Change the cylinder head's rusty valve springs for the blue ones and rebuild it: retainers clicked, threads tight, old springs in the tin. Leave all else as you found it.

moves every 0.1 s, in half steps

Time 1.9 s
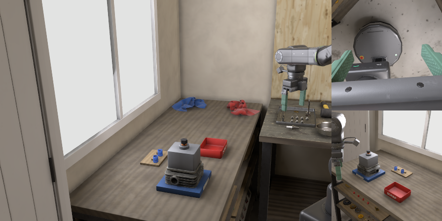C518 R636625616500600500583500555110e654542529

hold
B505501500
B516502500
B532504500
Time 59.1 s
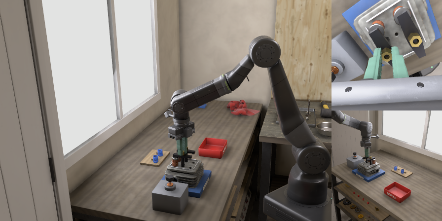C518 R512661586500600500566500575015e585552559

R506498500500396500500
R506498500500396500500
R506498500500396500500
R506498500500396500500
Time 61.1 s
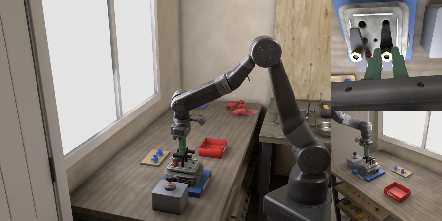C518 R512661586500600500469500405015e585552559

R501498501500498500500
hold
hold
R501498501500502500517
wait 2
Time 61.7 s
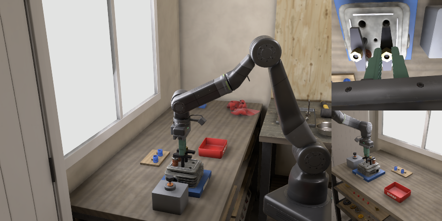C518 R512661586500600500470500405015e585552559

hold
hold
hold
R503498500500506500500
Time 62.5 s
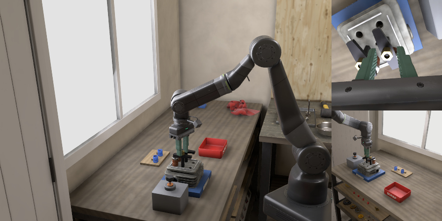C518 R512661586500600500433500425032e585552559

R503498500500606500500
R503498500500608500500
R503498500500608500500
R503498500500606500500
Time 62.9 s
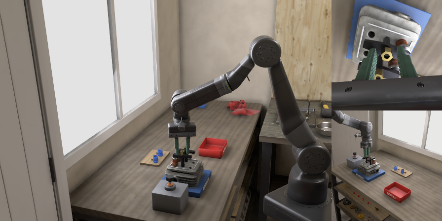C518 R512661586500600500400500506032e585552559

R503498500500606500500
R503498500500606500500
R503498500500608500500
R503498500500608500500
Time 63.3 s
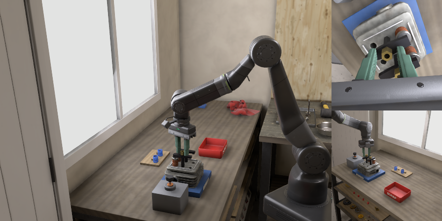C518 R512661586500600500435500576032e585552559

R503500500500606500500
R501500501500606500500
R501498501500606500500
R503498500500600500500
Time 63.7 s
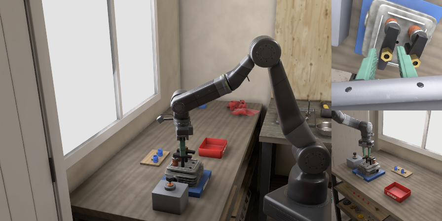C518 R512661586500600500509500600032e585552559

R503506500500564500500
R503512500
R503516500
R503514500
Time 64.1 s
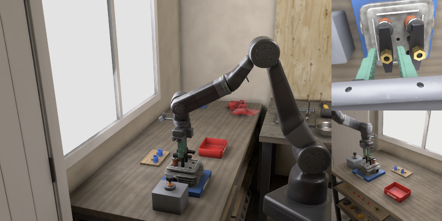C518 R512664586500600500537500593032e584553559

R503508500
hold
hold
R501498501500500500468
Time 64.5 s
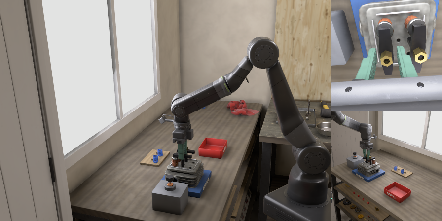C518 R512665586500600500536500593032e583553559

hold
hold
hold
hold
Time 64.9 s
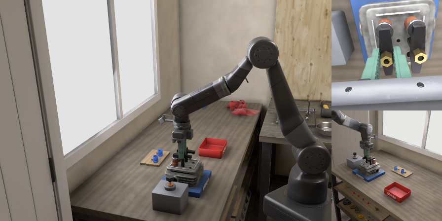C518 R512665586500600500536500593020e583553559

hold
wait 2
R503498500502500504500
R503498500502500507500
R503498500503500511500
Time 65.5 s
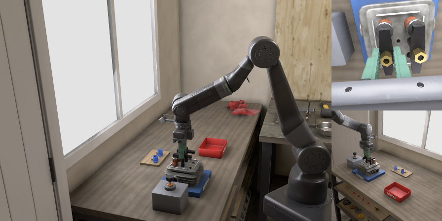C518 R512665586499600501536500593020e584553559

R503498500506500514500
R503498500505500512500
R503498500503500508500
R503498500500496503500
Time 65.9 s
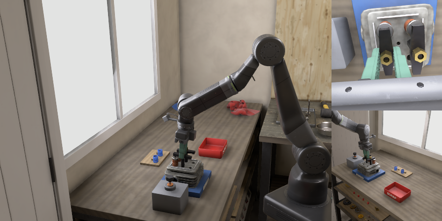C518 R512665586490599504536500593020e588551558

R503498500500492500500
R503498500500486500500
R503498500500480500500
R503498500500482500500
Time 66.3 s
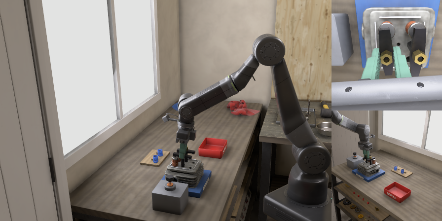C518 R512665586489599503527500596020e588551558

R503498500500488500500
hold
hold
R503498500501496501500
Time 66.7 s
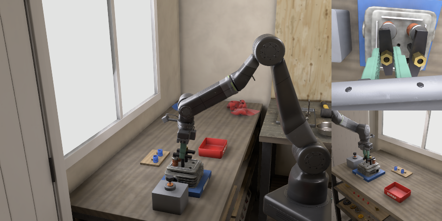C518 R512665586489599502521500598020e588551558

R503498500501490501500
R503498500500482500500
R503498500500474500500
R503498500500468500500
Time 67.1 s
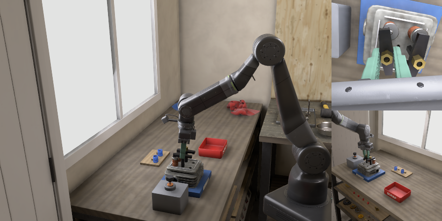C518 R512665586488599502509499600020e588551558

R503498500500464500500
R503498500500464497500
R503500500500464494500
R503500500501464493500
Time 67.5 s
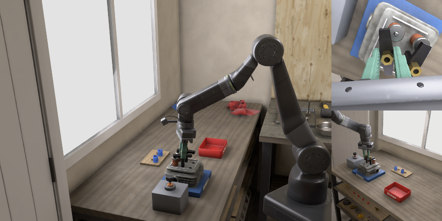C518 R512665586491600498481500598020e587551559

R504500501502464491500
R504500501504464493500
R503500500502466494500
R503500500502468494500
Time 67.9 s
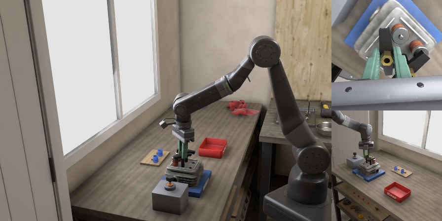C518 R512665586496600499459500591020e585552559

R503500500502470494500
R503498500503478497500
R501498501501488499517
hold
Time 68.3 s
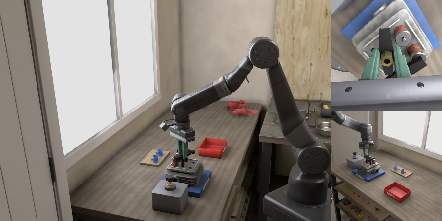C518 R512665586500600500442500581020e583553559

R503500500500498500500
hold
hold
hold
hold
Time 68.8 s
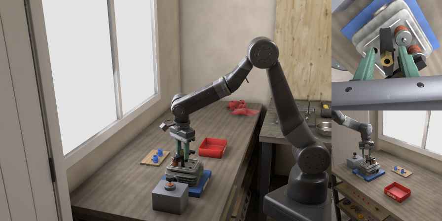C518 R512665586500600500441500581037e583553559

hold
R501486501
R501476501500502500500
R503472500500512500500
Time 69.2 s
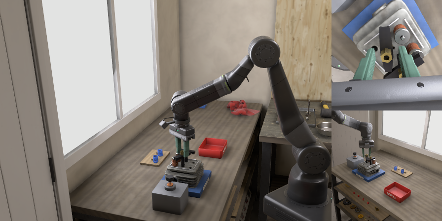C518 R512662586500600500441500581037e584553559

R503474500500524500500
R503472500500542500500
R500470500501560501500
R496478502501572501500
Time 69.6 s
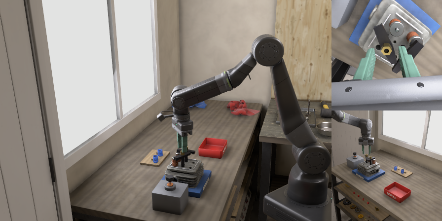C518 R512657586500600500468500595037e587551558

R490488505500578500500
R486496506500580500500
R485500508500580500500
R485500508499580501500
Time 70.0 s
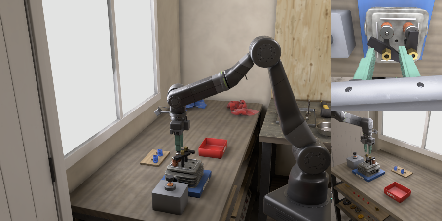C518 R508656588501600500534500594037e585552559

R485500508499578501500
R486500506500572500500
R488500505500562500500
R492498503500546500500
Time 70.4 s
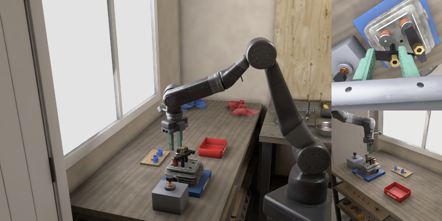C518 R505656589500600500575500566037e582554560

R497498503500528500500
R500498500501512501500
hold
R503498500500500500500
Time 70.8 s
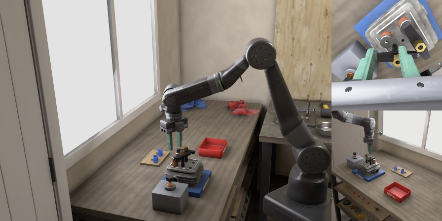C518 R504656589500600500581500559037e582554560

hold
hold
R503510500
R503520500
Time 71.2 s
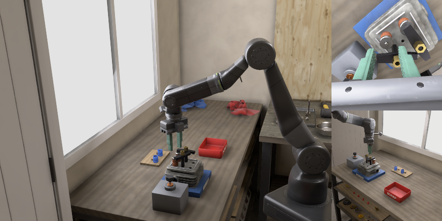C518 R505657589500600500581500559037e581554560

R503530500
R503536500
R503538500
R501536501
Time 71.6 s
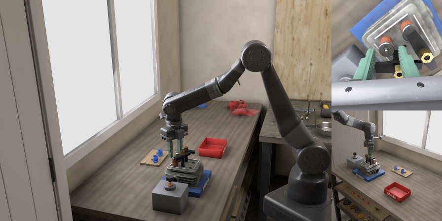C518 R505665589500600500581500559037e578556561

R503532500
R503524500
R503512500
hold
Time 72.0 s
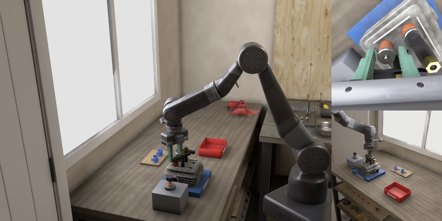C518 R505670589500600500581500559037e575558561

hold
R501498499499500501463
hold
hold
hold
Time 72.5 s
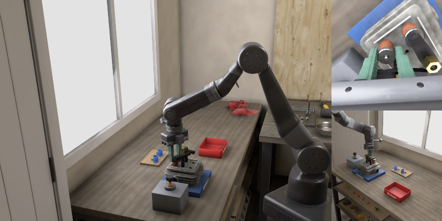C518 R504670589500600500581500559026e575558561

hold
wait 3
R504492501
R504486501
R503480500
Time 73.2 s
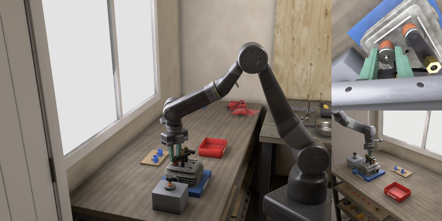C518 R504669589500600500580500559025e575558561

R503476500
R503486500
hold
hold
R503504500
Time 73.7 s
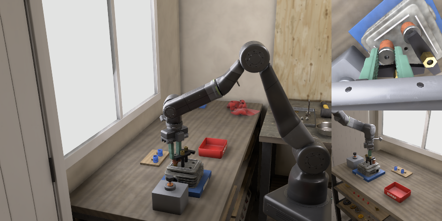C518 R505667589500600500581500559025e577557561

R503510500
R503512500
R503510500501500499510
R503506500500500500509
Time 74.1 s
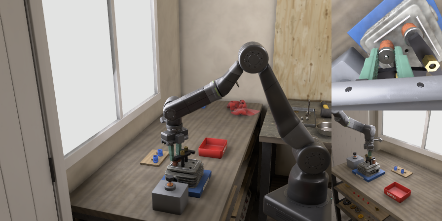C518 R504669589500600500581500559025e575558561

hold
hold
R503498500
R503490500
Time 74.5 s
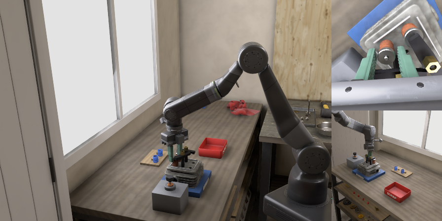C518 R505670589500600500581500559034e575558561

R503484500
R503486500
hold
hold
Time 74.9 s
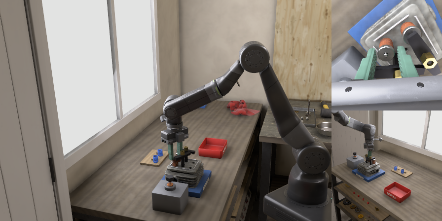C518 R505667589500600500581500559034e576557561

R500498500500500500466
hold
R503500500
hold
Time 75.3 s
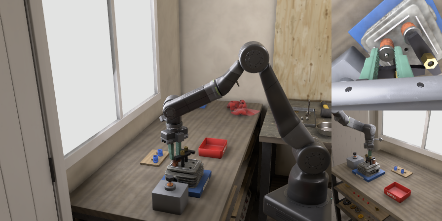C518 R504667589500600500581500559024e576557561

hold
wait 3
R503488500
R503476500
R503462500
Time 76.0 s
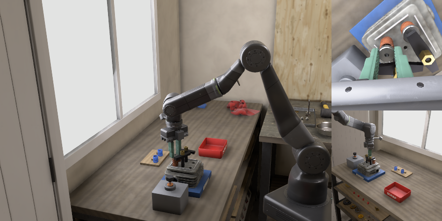C518 R504664589500600500581500559024e577557561

R503452500
R494450500
R482456500
R460486499
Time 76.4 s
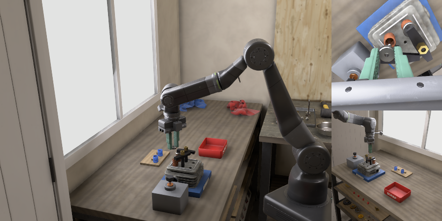C518 R503655590500600500581500559024e580555560

R441518501
R432552501
R434574502
R441588501501500501500
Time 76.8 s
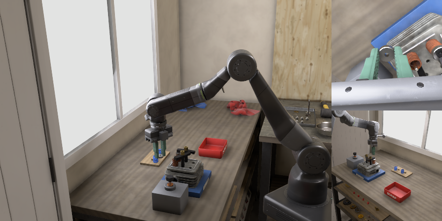C518 R487668590501600500581500559024e566564562

R446592500
R449592500
R452588500
R460576499
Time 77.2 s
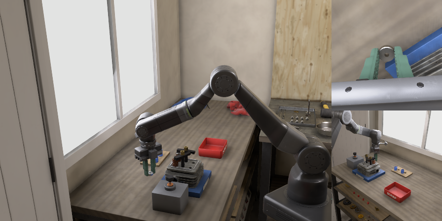C518 R475688590501600500581499559024e551578563

R473560500
R484542499
R494530500
R500522500
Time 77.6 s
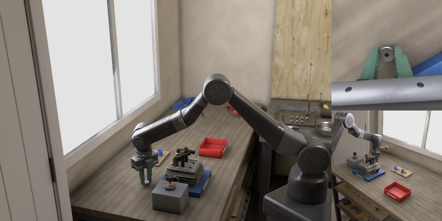C518 R472696590500600500581500559024e545586564

R500518500
R501508499
hold
R503500500
hold
R503500500500500500513
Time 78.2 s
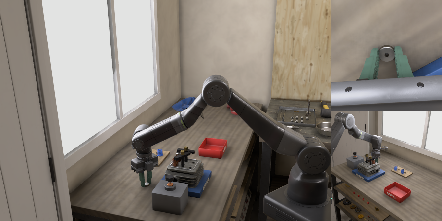C518 R472699590500600500581500559024e544588564

hold
hold
hold
R503496500
R503486500
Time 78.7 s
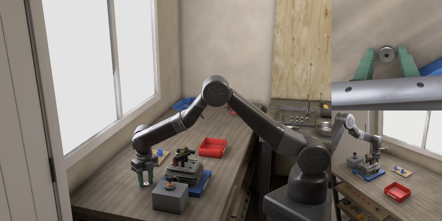C518 R472699590500600500581500559037e544588564

R506470500
R517446499
R528426498
R541412499
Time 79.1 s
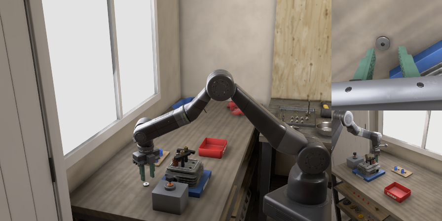C518 R475689590500600500581500559037e549581563

R551408500
R557406500
R556406497
R559410497
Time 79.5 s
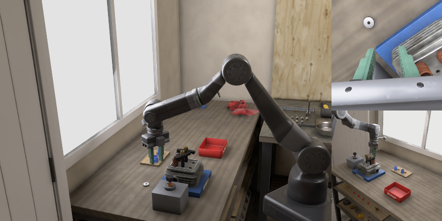C518 R486669590500600500581500559037e563566562

R565418499
R571436499
R571460499
R554492500
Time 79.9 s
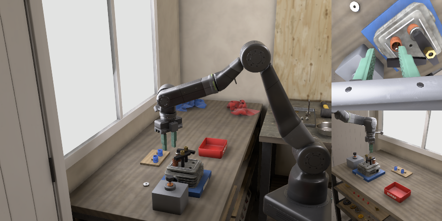C518 R500655589500600500580500559037e579556560

R533520500
R514538499
R506546500
R504546501
